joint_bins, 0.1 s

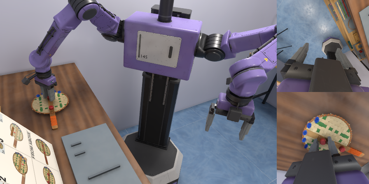R joints 129 -2 -44 120 75 -45 115, 342 -473 35, -1 0 -100, 19 98 0, 33. L joints 151 53 32 105 -31 -95 61, 478 317 225, 0 0 -100, 0 -100 0, 94. Torso joints 714. Base. Camera 1048 184 712, -79 -22 -58, -31 95 6

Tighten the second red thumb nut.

130 130 130 128 121 131 91 90 128 128 128 128 128 128 128 255 128 128 128 128
